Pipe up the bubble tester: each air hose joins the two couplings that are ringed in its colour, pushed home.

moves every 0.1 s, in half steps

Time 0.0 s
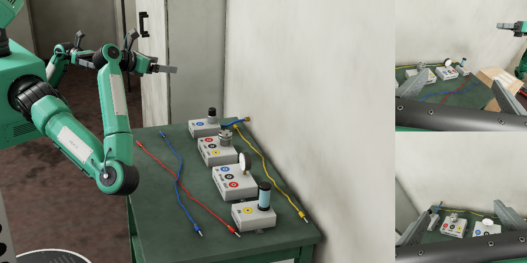C529 R474650637577531555559497419110e443700544 L406683724585508448450480416110e305753765

R496498499 L497498500
B503497495
B509490483
B517481468
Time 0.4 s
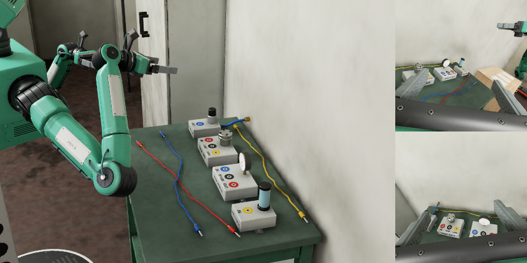C529 R476650632580531552556497417110e443701541 L411683721583507445447480418110e310753765

B525472454
B531464443
R505502494 B535459436
B536458433
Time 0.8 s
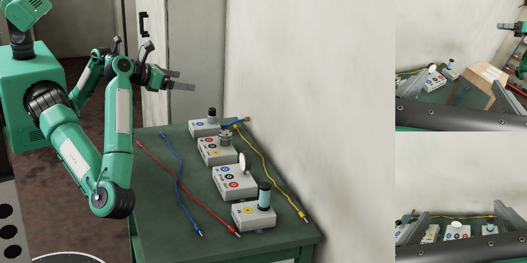C529 R494651598587531537540497408110e443701518 L446683697572508431433480429110e350753760

B535459433
B532462439
B527467448
B521475460
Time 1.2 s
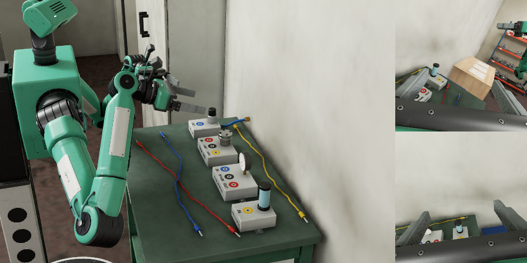C529 R503651562593531521523498403110e438701492 L473683669558508419421480442110e392753748

B513485475
B505495490
hold
hold
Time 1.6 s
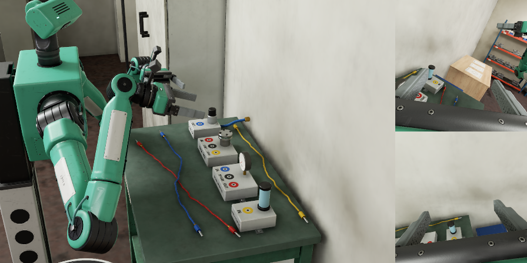C529 R502650558593531518520497402110e436700485 L475683665556507417420480444110e401753744

hold
hold
hold
hold
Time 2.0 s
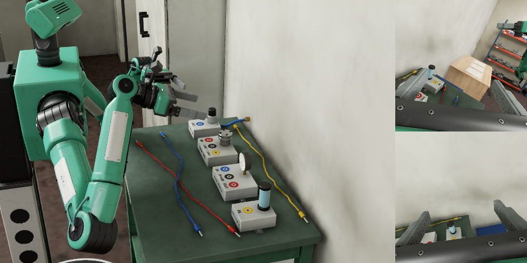C529 R503651557593531518520497402110e436701486 L477683664556508417420480444110e401753743

hold
hold
hold
R508518506494494501460 L503504502507502501460
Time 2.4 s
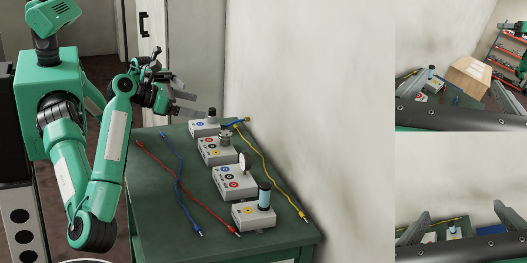C529 R503651557593531519521497402110e436701486 L476683664556508417420480444110e401753743

R522542514489488501500 L508510506516504502460
R537562524482480504500 L513518513524506506460
R547576531475476506500 L519524518529508508461
R549582535472476506500 L524524521532510507500
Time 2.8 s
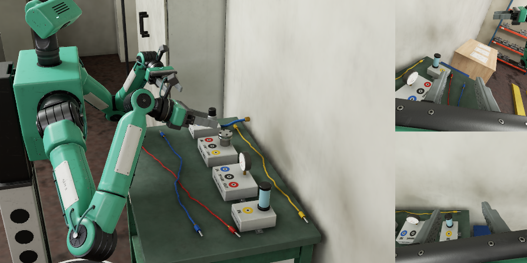C529 R512666563588538527536483408070e434709488 L481688667550527418417487445047e407745750

R549578538471478508500 L527526524535508507500
R551574539471478508500 L530528526535508507500
R549570541471478508500 L534528529534508506500
R549566541468480508500e540462504 L537528531534508506500
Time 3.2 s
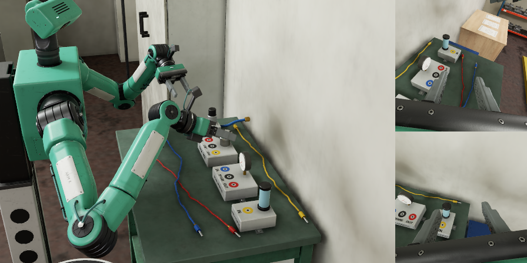C529 R524683572581550531552466421070e436703487 L488694673543550425414497449047e415734757

R549562541468482508500e560494527 L538528532532510507500
R548558540469482511500e571522545 L541530535534510509500
R548554540469484511500 L543530536535508507500
R546552538469484511500 L543528536534508506500
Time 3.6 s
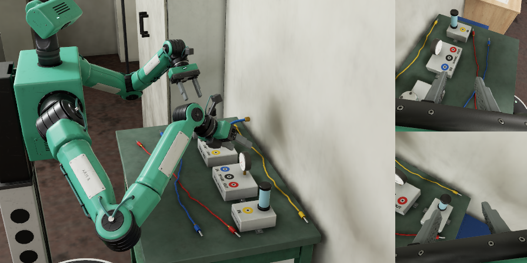C529 R536697580572564527564454439070e450705495 L498701680534570438411504455047e424723760

R543548539469484511500 L545530537534508506500
R542544538469484511500 L546530538534508506500
R543544536467486510500 L546530538534508506500
R543542536467486510500 L548530540534508506500
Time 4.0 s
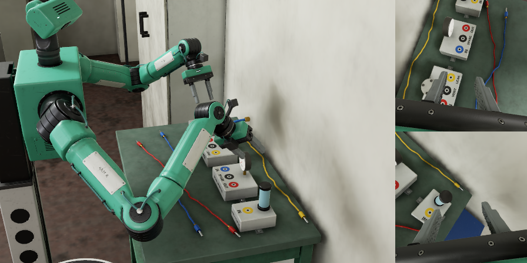C529 R546708588564575518574446460070e464709508 L509709689526586456407510463047e432713759

R541538535467486513500 L548528540534508506500
R540536533469486514500 L549528541534508506500e537466478
R538534532469486511500 L549528541534508506500e534466479
R538532532469486511500 L546528538534508506500e534444489
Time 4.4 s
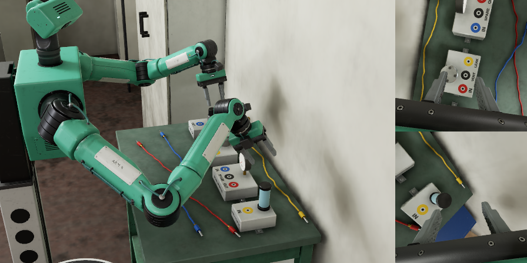C529 R556717596555584504583447483070e476708522 L521716698519596478405512473047e439705756

R537530531467488513500 L545528540534508506500e533444487
R537528531467488513500 L545526543534508506500e534456476
R535528530470486512500 L545528540534508506500
R534526529470486512500 L545526537534508506500
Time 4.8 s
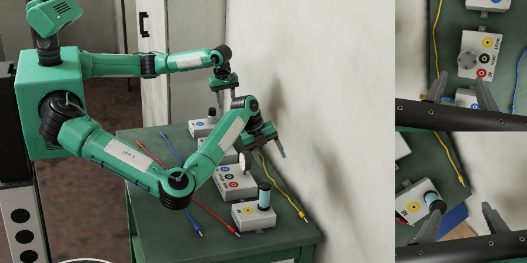C529 R565724602546588488589454504070e485704536 L531722707513599502402513482047e446695752

R532524527467486513500e534472564 L543524536534508506500
R530524523467484513500e535462565 L540524536534510506500
R528522522470484512500e529464563 L536526535534510506500
R527520521470486512500e526458564 L533524533534508506500
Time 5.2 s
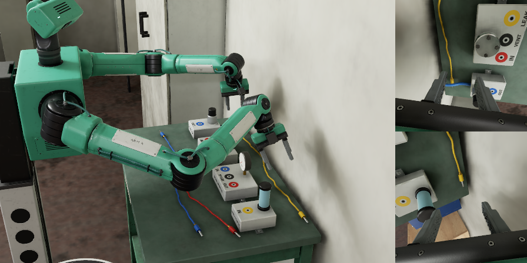C529 R572730608539587472591467524070e492697550 L541729715508596527401510493047e453689743

R524518518469486511500e524464570 L531522532534508506500
R522516514469484511500 L528522529534508506500
R519518512469484511500 L524522528534510506500
R517518508469484511500e511476564 L520520526534510506500
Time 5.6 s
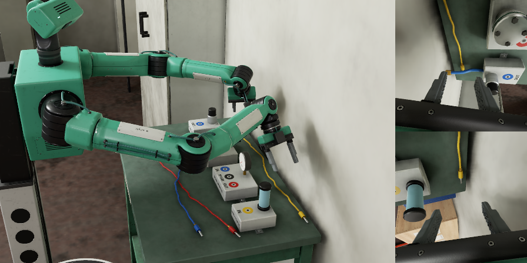C529 R578735610536582455590484541070e496691563 L547734722505586550400505502047e458686734

R512516504470486509500e509476560 L514518524532508505500
R508510499475488509500 L508516516528508504500
R504508498479490507500 L503512512522506504500
R500504497486492505500 L498508509515504504500
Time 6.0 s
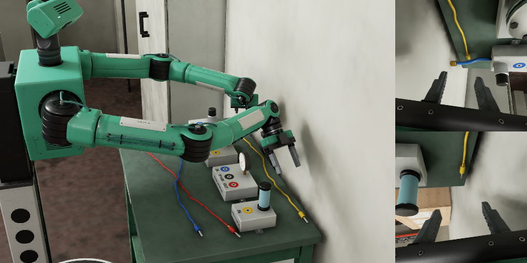C529 R580737610536574443586498551070e497688572 L549737726505575566400500507047e461686727

R498502499490494503500 L498504503509502502500
L497500500506502499500
hold
R496498499 L496498502500500500500
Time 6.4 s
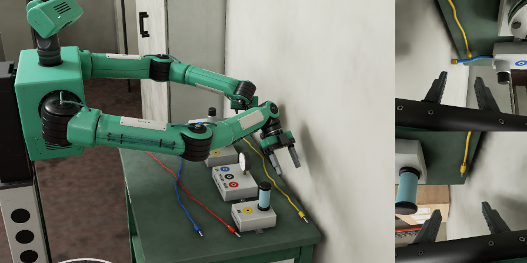C529 R580738610536573442585500553070e497688574 L549738726506573568400500508047e461687726

hold
hold
R497508500e500512513 L497508500e503514490
R497524500e500528513 L497524500e503532490
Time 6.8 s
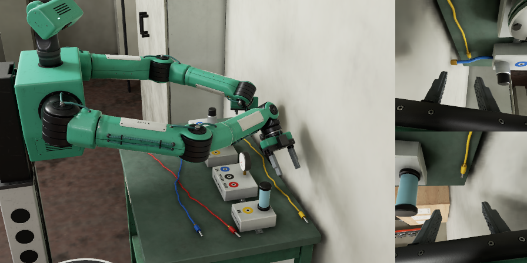C529 R580740610536573442585500553070e497689574 L549740726506573568400500508047e461688726

R497538500e500542513 L497540500e503544490
R498542499e500546513 L497544500e503544490
R497540500e499544512 L497540500e503542490
R496530499500500500500e500536510 L496528499e503538492
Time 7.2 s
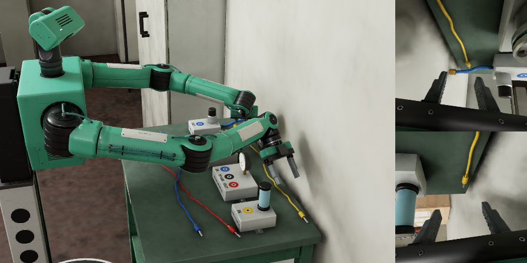C529 R580749610536573442585500553070e497698574 L550750726505573568400500508047e461697726

R496512499e501522511 L494512501
L496500502
hold
hold
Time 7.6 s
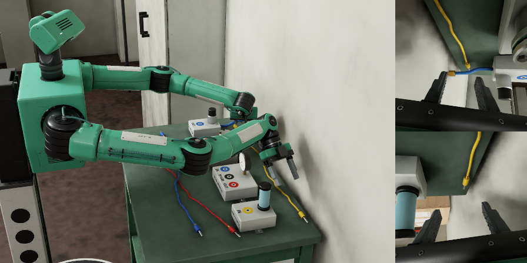C529 R580750610536573442585500552070e497700574 L549750726505573568400500508047e461700726

hold
R505518491
R513538480500498500500
R521552466
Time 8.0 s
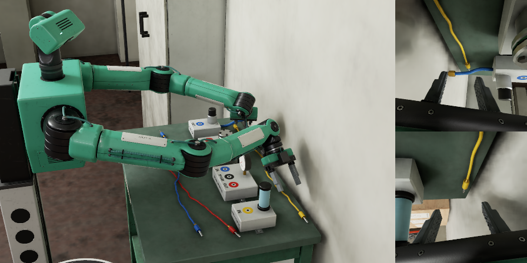C529 R583756607536573442585500553070e497702574 L549750726505573568400500508047e461700726

R526560454500498500500
R526568454
R522568462
R512556474
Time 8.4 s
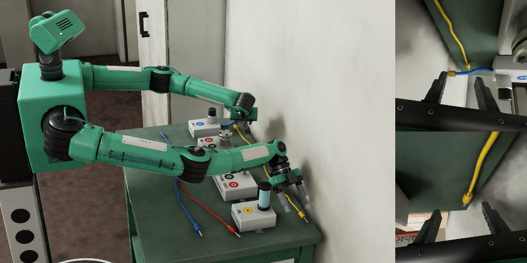C529 R589771598536573442585500553070e495708575 L549750726505573568400500508047e461700726

R505540486
R501524493
R498512496
R496504499
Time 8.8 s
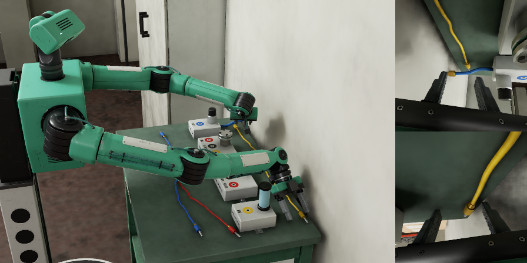C529 R590777596536573442584500554070e494711577 L549750726505573568400500508047e461700726

hold
hold
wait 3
R496494499
R493494499
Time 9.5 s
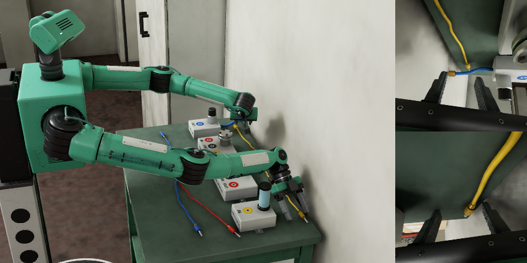C529 R589776596537573443584500554070e494711577 L549750726505573568400500508047e461700726

hold
hold
R498500496500500500460
R499502494500500500460
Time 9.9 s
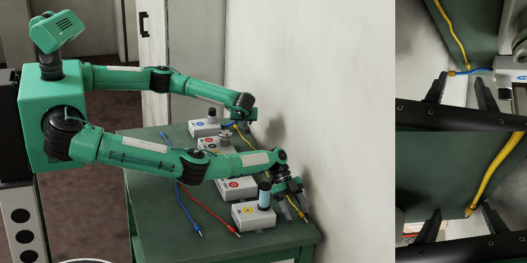C529 R589777596536573442584500554057e494711576 L549750726505573568400500508047e461700726

R498500499500500500460
R497498500500500500460
R496496499500500500472
hold
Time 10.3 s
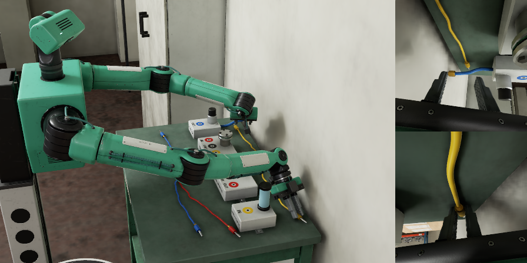C529 R590777596536573443584500554014e494712577 L549750726505573568400500508047e461700726

hold
R497494498
R498476493
R501454483
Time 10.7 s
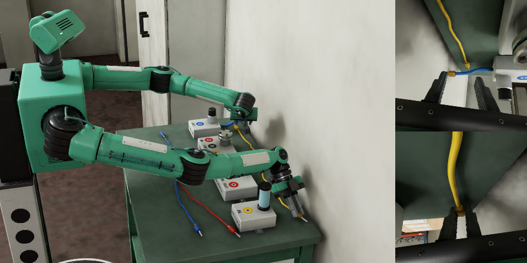C529 R590774595536573443584500554014e495711575 L549751726505573568400500508047e461700726

R507434462
R510424445
R510434442
R508450451
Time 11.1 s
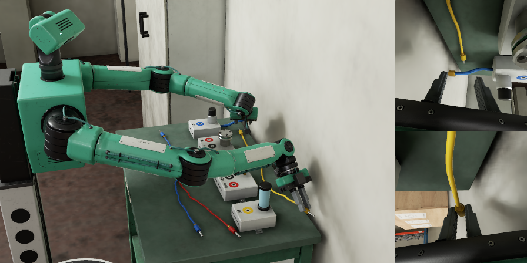C529 R593760583536573443584500554014e496703564 L549750726505573568400500508047e461700726

R507470465
R503482477
R500492487
hold
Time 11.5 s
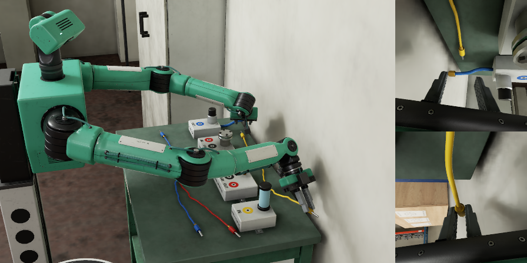C529 R594757578536573443584500554014e496701560 L549750726505573568400500508047e461700726

hold
hold
hold
L495514514500506500500
L495534529500514500500
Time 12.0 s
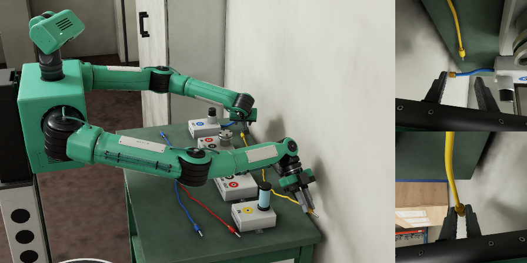C529 R594757578536573443584500554014e496701560 L549753728508573568401499512047e460700727

L500550546498516499500
R496496502 L506560558498514499500
L506570558
L505572549501504498500
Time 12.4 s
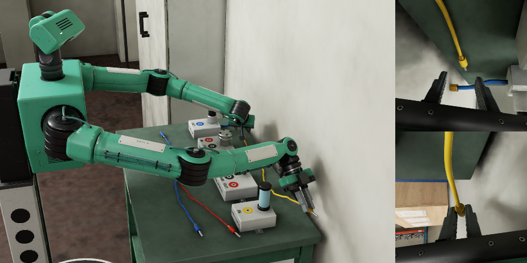C529 R594757579536573442584500554014e496701560 L551768740513573567402500520047e457706733

L504560531
L502540517
L497524508
L496514505
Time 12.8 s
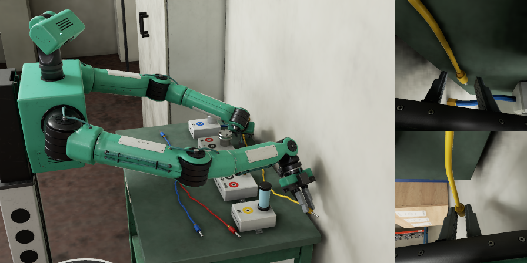C529 R594757579536573442584500554014e496701560 L551776744514573567402500521047e457711731

hold
L497500500
hold
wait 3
L494496501
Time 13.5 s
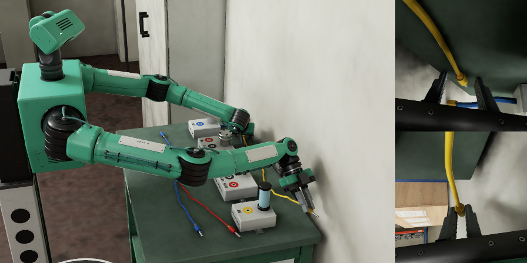C529 R594757579536573442584500554014e496701560 L551777744514573567402500521047e457711731

L493496502
L494496501
hold
hold
hold
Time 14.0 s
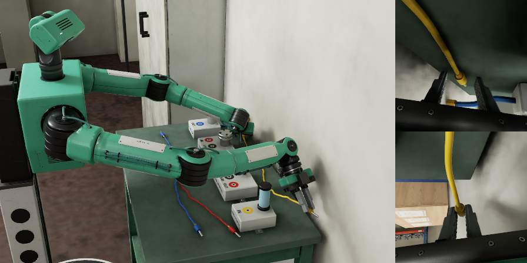C529 R594757579536573442584500554014e496701560 L551777744514573567402500521047e456711732

L496500502500500500460
L496500502500500500460
L496500502500500500460
L497498500498500499479
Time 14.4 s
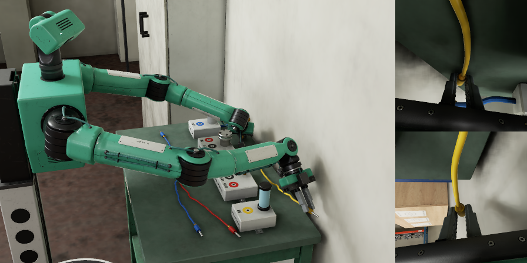C529 R594757579536573443584500554014e496701560 L551777744514573567402500521014e456711731

hold
L497500500500500500500
hold
R496496502 L497498500
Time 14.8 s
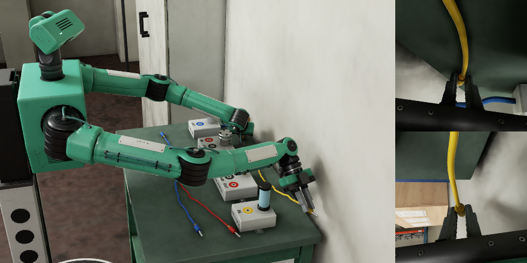C529 R594757579536573443584500554014e496701560 L551777744514573567402500520014e456711731

R491494508505504496500 L494492495495496496500
R485490516511510493500 L491482488491490493500
R477484523516516489500 L489470481487484487500
R472478524518522486500 L486462476484480482500
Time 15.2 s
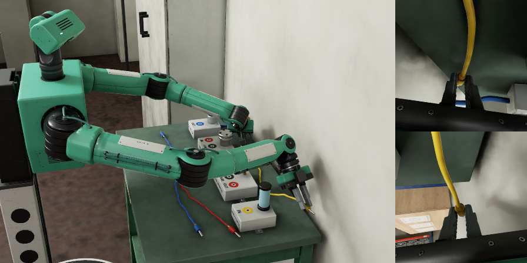C529 R591755582536576445588492547014e496701558 L550774741514576563401507513014e456710734

R470474519521524486500e497506488 L482458478482478481500
R471470518524524486500 L482458478481480482500
R471468511522524484500 L479458481482480484500e489500524
R471466505521524486500 L478458483482478484500
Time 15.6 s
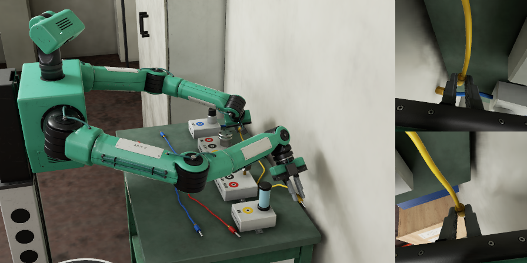C529 R585749586535580452593475528014e494701551 L546765736516582555402522495014e452708742

R472466501523524487500 L476458482482478484500
R472466501524524486500 L475456483482480481500
R470468497521526486500 L474458482482480481500
R471468495521524486500 L474458482482478484500
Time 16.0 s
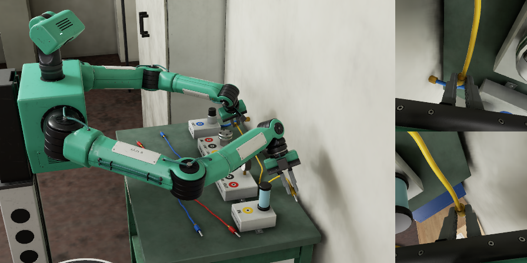C529 R579742585536584460593463504014e492701543 L541756732520587546409533476014e448707750

R471470495521524486500 L474458482482478484500
R469474494521524486500 L474460482481480482500
R469478494521524486500 L473462479481480482500
R469478494522524484500 L473464476482478484500
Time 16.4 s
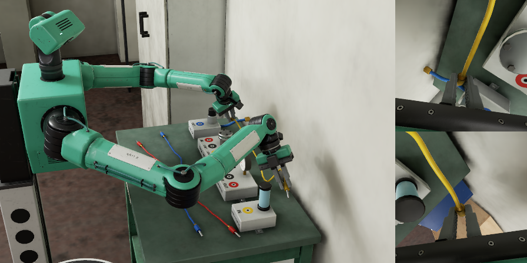C529 R573737584538586467587454480014e488702534 L536747728525590537419540456014e443708755

R468482495524524486500 L474466475482478484500
R468486495523524487500 L474468475482478481500
R468488498521524486500 L475470473482480481500
R467492500521524486500 L475474473482480484500
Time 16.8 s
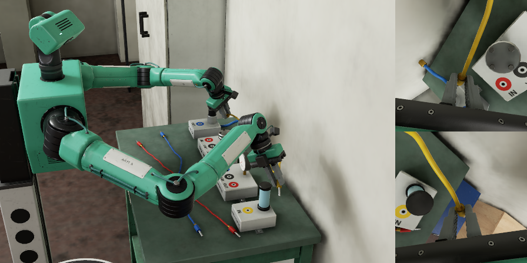C529 R566734583543587475575450457014e484704527 L531740722532590529434543438014e440710759

R468494498521524486500 L475478470482478484500
R469498501522524484500 L476482466482478481500
R469500504522524484500 L479484466482480481500
R468504505521522486500 L479488466482480484500e492530494
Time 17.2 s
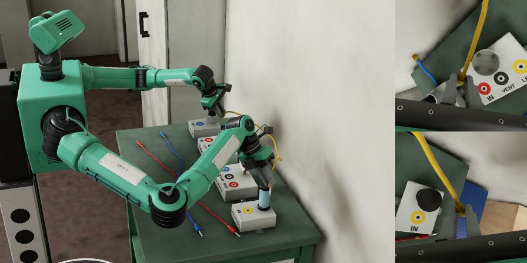C529 R560734583548585481559452435014e480708521 L526736714540589523452542423014e437714760

R469504507521524486500 L479492466482480484500
R469506507524524486500 L480498464481480482500
R471508508524524486500 L483500464482478481500
R471510511521524486500 L484502462482478481500
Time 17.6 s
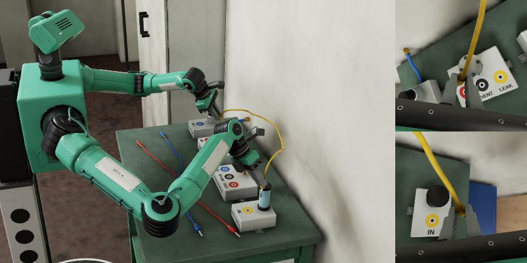C529 R553735585555583486541460418014e475712516 L522735706549585518471535411014e435721759

R473512512521524486500 L485508463484480482500
R474514510521524486500 L486512466482480484500e492522494
R476514512521524486500 L487514467481480482500e494508501
R477514513522524484500 L488516470482478481500e492518497
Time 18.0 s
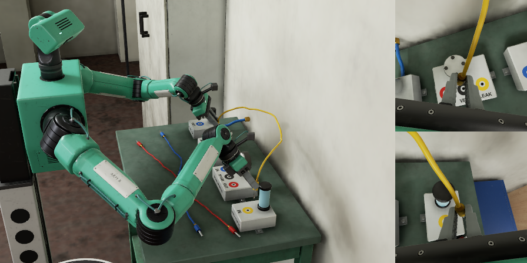C529 R548739587561579489521471407014e471717514 L520738698557580515490525404014e434725758

R480514512522524484500 L489518471482480481500
R483514512521522486500 L492520474481480482500
R484514511521522486500 L493520479481478482500
R488514509519524485500 L494520485484480482500e491520493
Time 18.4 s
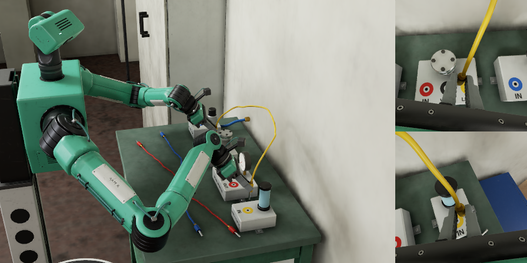C529 R544742590567573490501486401014e468723513 L518743692566574514509511401014e431733755

R492512507518520486500 L496516489487484485500e495502504
R495508504513516490500 L498510496489486489500e496504502
R497504500509512495500 L498506499492490491500e495510496
R497502500506506495500 L498504499495494494500
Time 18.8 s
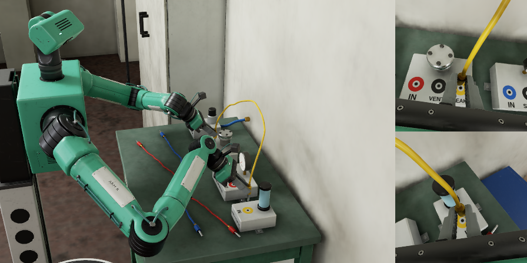C529 R544745590571569489487498401014e466727514 L518746691571569516520501402014e429735755

hold
R497498500501502498500
hold
hold
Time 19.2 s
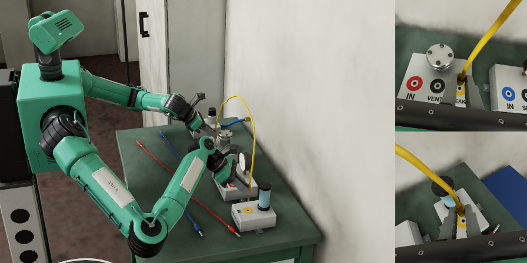C529 R543745590572568489485500401014e466727514 L518746691572568516521500402014e429736755

hold
hold
R499498502
hold
